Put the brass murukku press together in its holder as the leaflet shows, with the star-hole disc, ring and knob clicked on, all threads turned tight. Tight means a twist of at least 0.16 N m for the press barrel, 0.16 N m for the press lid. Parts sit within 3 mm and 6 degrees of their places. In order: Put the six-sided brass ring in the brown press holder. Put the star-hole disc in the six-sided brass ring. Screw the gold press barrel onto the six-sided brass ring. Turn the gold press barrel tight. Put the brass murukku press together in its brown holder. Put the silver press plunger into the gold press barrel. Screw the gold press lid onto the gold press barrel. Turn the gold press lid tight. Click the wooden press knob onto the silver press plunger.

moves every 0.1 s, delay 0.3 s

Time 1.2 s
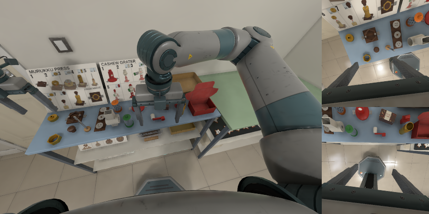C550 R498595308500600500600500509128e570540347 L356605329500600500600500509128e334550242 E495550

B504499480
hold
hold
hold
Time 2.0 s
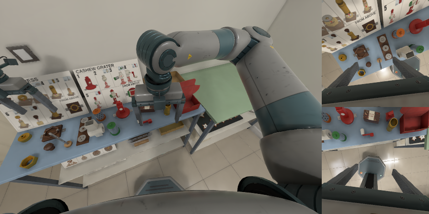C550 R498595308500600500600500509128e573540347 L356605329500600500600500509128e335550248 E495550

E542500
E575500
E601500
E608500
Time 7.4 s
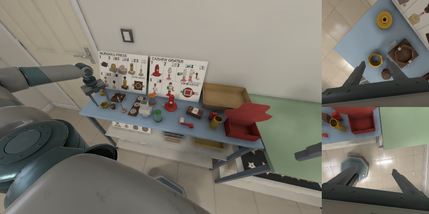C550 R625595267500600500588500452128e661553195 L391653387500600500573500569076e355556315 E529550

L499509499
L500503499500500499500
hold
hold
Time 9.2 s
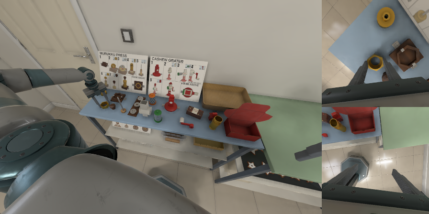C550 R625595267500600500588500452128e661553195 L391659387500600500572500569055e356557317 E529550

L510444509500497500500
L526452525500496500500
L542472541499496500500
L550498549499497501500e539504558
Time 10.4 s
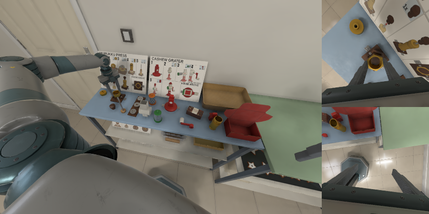C550 R624595267500600500588500452128e661553194 L411649408500600500567500574055e371558337 E529550

L500503499
L500507499
L500510499
L500510500
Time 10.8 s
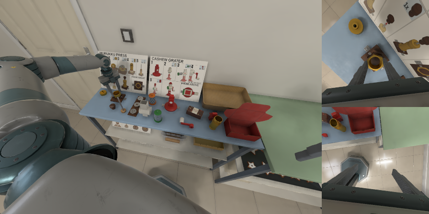C550 R624595267500600500588500452128e661553194 L411650408500600500567500574055e371558337 E529550

L500510500
L500510499
L500512499
L500510499
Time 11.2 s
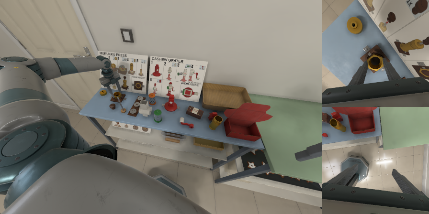C550 R624595267500600500588500452128e661553194 L411653408500600500567500574055e372559338 E529550

L500511499
R499499501
L500507499
L500503499
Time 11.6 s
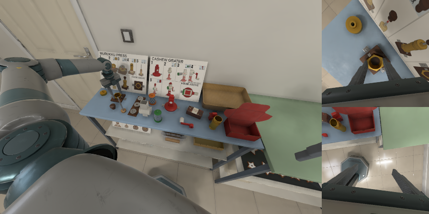C550 R624595267500600500588500452128e661553195 L411655409500600501567500574055e372560339 E529550

L500499499
L500496499
L501495499
hold
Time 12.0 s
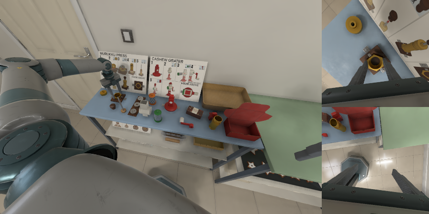C550 R624595267500600500588500452128e661553196 L411655409500600500567500574055e372560339 E529550

hold
hold
L500498498
hold
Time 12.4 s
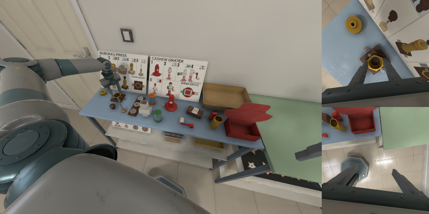C550 R624595267500600500588500452128e661553194 L411655408500600500567500574055e372559337 E529550

hold
hold
L500498499
hold
hold
hold
L500498499500500500516
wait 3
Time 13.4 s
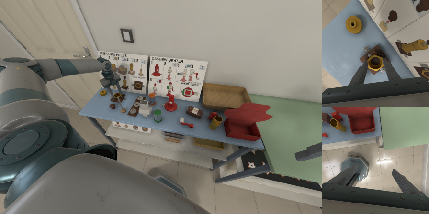C550 R624595267500600500588500452128e661553194 L411655408500600500567500574055e372559338 E529550

hold
L503493497500501500500
L509482495500502500500
L524474488500507500500
L544472478500513500487
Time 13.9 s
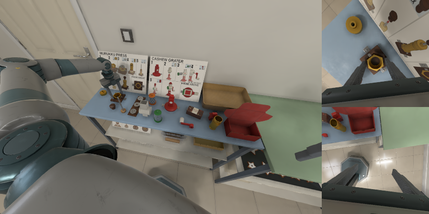C550 R624595267500600500588500452128e661553195 L411655408500600500567500574071e372559338 E529550

L562477468500520500500
L573484462500526500500
L575496461500527500500e521498521
L572508462499526500500
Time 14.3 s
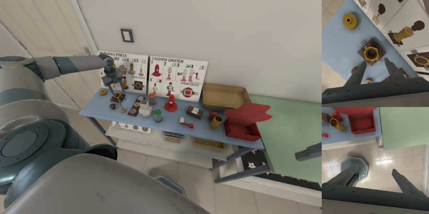C550 R624595267500600500588500452128e661553195 L421647404500600501575499567058e371558337 E529550

L557519469499520500500
L537525479499513500500
L517522489500507499500
L506513495500503499500
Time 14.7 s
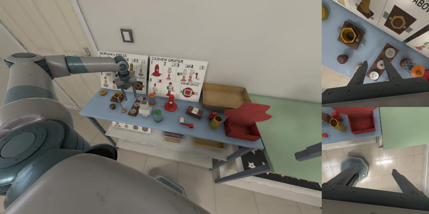C550 R624595267500600500588500452128e661553195 L447647391500600501592500540058e377558343 E529550

hold
hold
hold
hold
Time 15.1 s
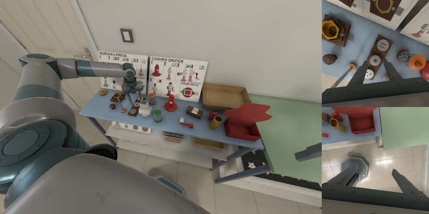C550 R624595267500600500588500452128e661553194 L454654387500600501595500531058e382560347 E529550

hold
hold
L498499500
hold
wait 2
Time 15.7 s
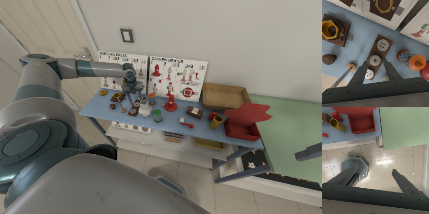C550 R624595267500600500588500452128e661553195 L454654387500600501595500532058e382560348 E529550

L500505499
L500510499
L500513499
L500512499
hold
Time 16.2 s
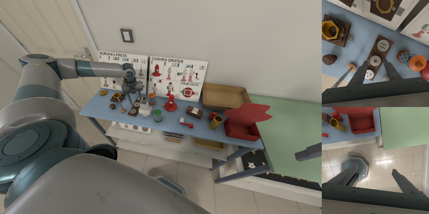C550 R624595267500600500588500452128e661553195 L453654387500600501595500532058e382561347 E529550

L500503499500500500500
hold
L499499499500500500460
L499499499500500500460
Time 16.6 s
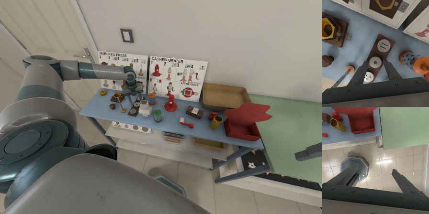C550 R624595267500600500588500452128e661553194 L453659387500600500595500532058e383562348 E529550

L499499499500500500460
L500499499500500500490
L500499499500500500490
L500499499500500500490
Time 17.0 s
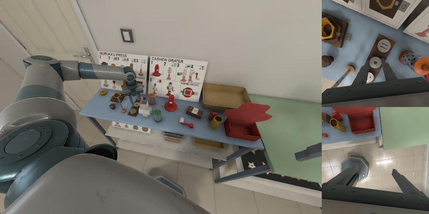C550 R624595267500600500588500452128e661553195 L453659387500600500595500532043e383562348 E529550

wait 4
L499490500500498500500
L496480501500495500500
L484470507500487500500
L469468514500478500500
L452473523500467500500
L442482529500459500500
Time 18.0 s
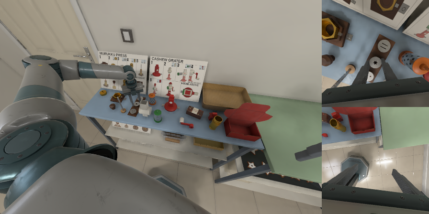C550 R624595267500600500588500452128e661553194 L453656387500600500594500534043e383561348 E529550

L435491532500454500500e481493483
L434497532500454500500
L437501530501459500500
L445505527501466501500
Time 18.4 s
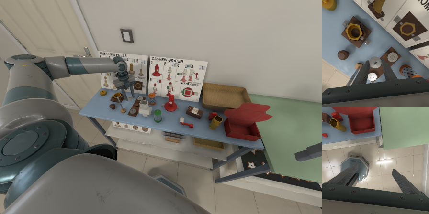C550 R624595267500600500588500452128e661553195 L439647395500600500577500564043e375559342 E529550

L461512519501476501500
L477516511501486501500
L491513504501494501500
hold
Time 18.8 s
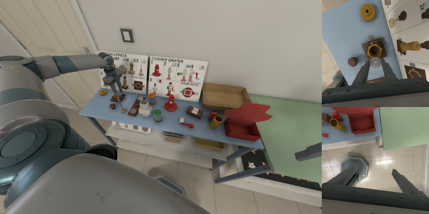C550 R624595267500600500588500452128e661553195 L417647405501600500535500594043e371558337 E529550

hold
L500499498500500500500
hold
hold
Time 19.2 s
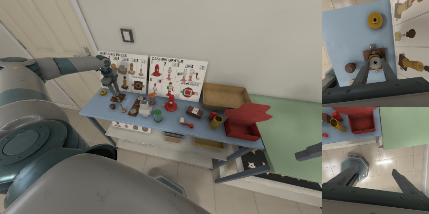C550 R624595267500600500588500452128e661553194 L411652409500600500522500597043e371559337 E529550

L500501499
L499503499
L499503499
L499501499500500500514
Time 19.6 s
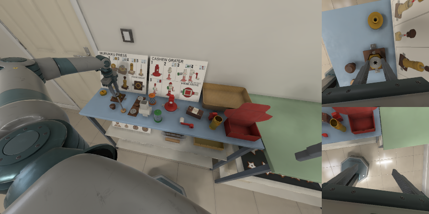C550 R624595267500600500588500452128e661553195 L411652408500600500522500597043e371559337 E529550

hold
hold
L501499499
hold
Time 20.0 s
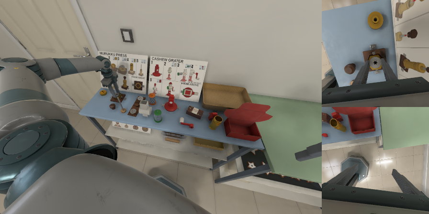C550 R624595267500600500588500452128e661553195 L410653408500600500522500597055e371559337 E529550

hold
hold
hold
hold
